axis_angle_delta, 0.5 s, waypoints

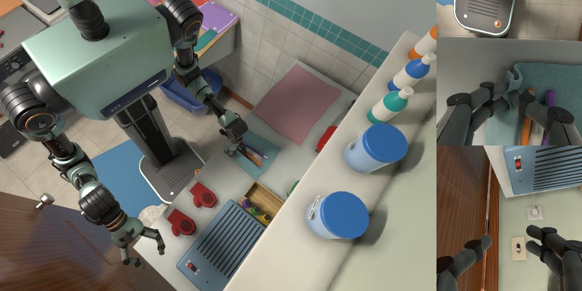R 511 -260 1211, 77 0 -64, 0 100 0, 45, tips 0 -32 145, 12 31 146, -12 30 146. L 341 247 899, 0 0 -100, -17 99 0, 0, tips 0 7 143, 12 -8 145, -12 -8 145. Base. Camera 617 -85 2033, -28 24 -93, 65 76 0

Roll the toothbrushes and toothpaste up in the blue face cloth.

right position: 0.0 0.0 0.0; gripper: 4.5; thumb: 0.0 0.0 0.0; index: 0.0 0.0 0.0; middle: 0.0 0.1 0.0
left position: -0.3 3.9 1.3; rotation: 0.03 0.00 1.00 7.4; thumb: 0.0 -1.8 -1.0; index: 0.0 1.4 -0.6; middle: 0.0 1.5 -0.6
base: 0.0 0.0 0.0
